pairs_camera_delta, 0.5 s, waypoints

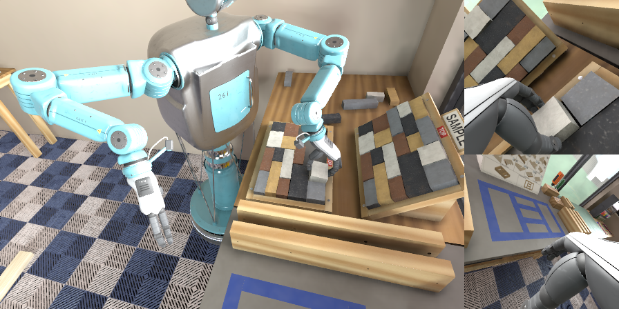R -172 167 666, 10 74 67, 33 61 -72, 96, tips 15 -12 123, 21 106 124, 4 106 125. L 297 53 900, -9 70 70, -96 -25 12, 49, tips 15 -14 124, 21 -78 126, 4 -79 126. Base. Camera 715, -10 -74 -67

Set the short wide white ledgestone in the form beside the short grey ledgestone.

R: position x=+0 y=+0 z=+0 | L: position x=+0 y=+10 z=+4 rotation rx=-0.1 ry=+0.0 rz=+0.0 grip=-15 thumb thumb_x=+3 thumb_y=-30 thumb_z=-6 index index_x=-1 index_y=+20 index_z=-4 middle middle_x=+0 middle_y=+11 middle_z=-3 | base forward=+0 left=+0 turn_left=+0.0
